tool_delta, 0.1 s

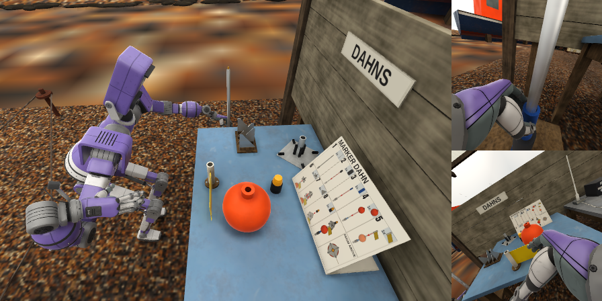R -343 614 429, 27 47 84, 95 0 -30, 96, tips 15 -12 123, 21 106 124, 4 106 125, -13 107 122. L 3 1063 1285, 36 75 -55, -85 2 -53, 27, tips 15 -26 124, 23 -68 125, 7 -67 125, -10 -43 56. Base. Camera 1658, -1 71 71, 100 2 0

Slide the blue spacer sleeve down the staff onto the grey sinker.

R500500500t500500500i500500500r500500500 L500500500500500500487t501501500i500500500r500500500
